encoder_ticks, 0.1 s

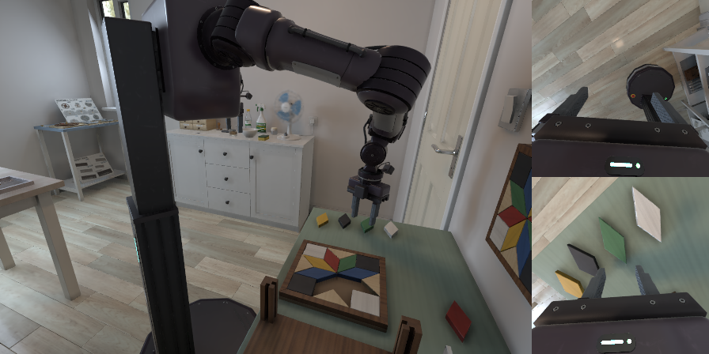R joints 60 57 -87 90 -67 -15 115, 442 -309 53, -1 1 -100, 7 -100 -1, 51. L joints -11 108 -1 128 -69 7 131, 339 365 244, 0 0 -100, 0 -100 0, 110. Torso joints 836. Base. Camera -201 -740 442, 51 79 -34, 84 -54 1
2730,2699,1060,3072,1284,1875,3361,51,1925,3281,2040,3506,1258,2126,3539,110,836,0,0,2048

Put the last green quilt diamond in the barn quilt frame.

2762,2631,1037,2986,1285,1888,3334,51,1926,3280,2038,3507,1259,2125,3539,110,836,0,0,2048
